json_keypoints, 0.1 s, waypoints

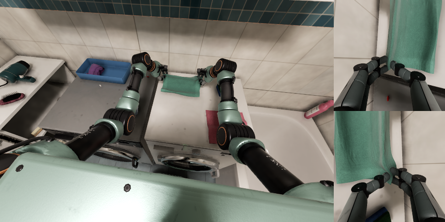R 749 -112 935, 54 30 -79, 83 0 56, 0, tips 0 -7 142, 12 8 145, -12 9 145. L 747 120 936, 52 -39 -76, -83 -1 -56, 1, tips 0 9 146, 12 -11 148, -12 -9 146. Base. Head 9 57. Camera 125 10 1482, 53 8 -84, 15 -99 0
{"right": {"points": [684.2, -148.4, 1029.5, 740.3, -112.3, 929.3, 756.8, -112.2, 940.6], "thumb": [0.0, -6.7, 142.2], "index": [11.5, 8.4, 145.3], "middle": [-11.5, 8.6, 145.0]}, "left": {"points": [684.2, 166.0, 1027.0, 738.2, 119.6, 929.8, 755.9, 119.8, 942.0], "thumb": [0.0, 8.7, 145.8], "index": [11.5, -11.2, 148.3], "middle": [-11.5, -8.6, 146.5]}, "base": [0.0, 0.0, 0.000], "head": [0.149, 1.001]}

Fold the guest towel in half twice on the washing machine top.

{"right": {"points": [661.6, -148.0, 1078.5, 698.3, -108.3, 970.9, 716.5, -108.3, 979.0], "thumb": [0.0, 12.5, 131.0], "index": [11.5, -8.9, 136.7], "middle": [-11.5, -9.2, 135.9]}, "left": {"points": [662.7, 175.4, 1075.2, 696.7, 123.6, 972.0, 715.1, 123.8, 979.9], "thumb": [0.0, -20.9, 127.8], "index": [11.5, 15.0, 134.3], "middle": [-11.5, 13.4, 134.8]}, "base": [0.0, -0.6, 0.000], "head": [0.147, 1.000]}
